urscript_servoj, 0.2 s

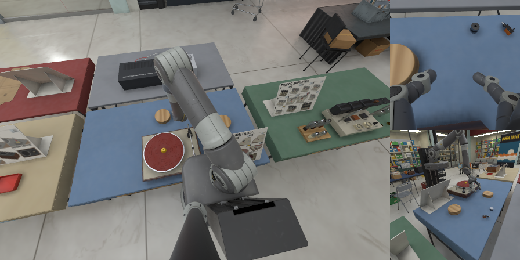R joints -26 56 -5 117 -158 35 -101, 628 136 144, 61 -8 -78, -10 -99 2, 68, tips 0 -47 176, 30 125 157, 0 44 178, -30 123 159. Torso joints 978. Base. Head -10 63. Camera 2 146 1027, 45 -8 -89, -17 -98 0
servoj([-0.4578, 0.9801, -0.0838, 2.0473, -2.7534, 0.6191, -1.7673])
rq_move(142)
set_thumb([0.000, -0.047, 0.176])
set_index([0.030, 0.125, 0.157])
set_middle([0.000, 0.044, 0.178])
set_ring([-0.030, 0.123, 0.159])
set_torso([0.978])
set_base([0.000, 0.000, 0.0000])
set_head([-0.1756, 1.1001])

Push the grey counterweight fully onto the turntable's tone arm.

servoj([-0.4030, 1.0567, -0.1009, 1.9255, -2.7740, 0.6034, -1.7561])
rq_move(141)
set_index([0.030, 0.124, 0.157])
set_middle([0.000, 0.045, 0.178])
set_ring([-0.030, 0.126, 0.155])
set_base([0.000, 0.000, 0.0002])
